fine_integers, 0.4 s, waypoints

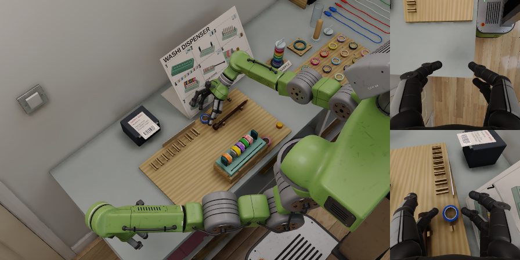R 658 9 76, 12 72 -68, 99 -16 0, 99, tips 18 -80 144, 18 35 147, -18 20 147, -18 -44 147. L 405 533 207, 9 -24 -97, -100 -1 -9, 49, tips 18 33 146, 18 -33 147, -18 -66 146, -18 46 147. Base. Camera -86 640 1462, 42 -33 -84, -68 -74 -5
65804,870,7559,-18953,-16126,-8251,9932,1842,-8046,14434,1842,3486,14696,-1842,2008,14656,-1842,-4371,14670,40500,53298,20703,21247,-21319,3594,4937,1849,3260,14640,1842,-3278,14667,-1842,-6580,14633,-1842,4613,14652,0,0,0

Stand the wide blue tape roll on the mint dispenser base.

65774,900,5308,-18959,-16148,-8237,9892,1842,-8083,14428,1842,3449,14691,-1842,1972,14646,-1842,-4409,14671,40493,53303,20702,21247,-21319,3593,4924,1849,3251,14640,1842,-3335,14644,-1842,-6584,14635,-1842,4620,14646,0,2,-1
